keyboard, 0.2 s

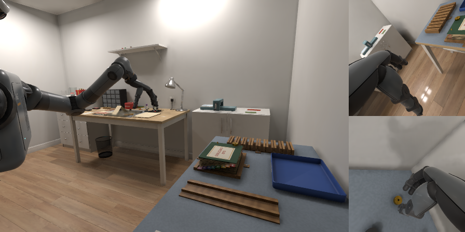R 0 286 -248, 0 100 0, 30 0 -95, 34, tips 17 22 123, 26 72 124, 6 72 124, -13 40 67. L -152 116 914, 0 100 0, -82 0 -58, 96, tips 17 13 122, 29 -106 123, 6 -107 125, -18 -107 121. Base. Camera 348, -1 19 98, 100 3 0

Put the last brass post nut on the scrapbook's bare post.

R> d2 f10 s5
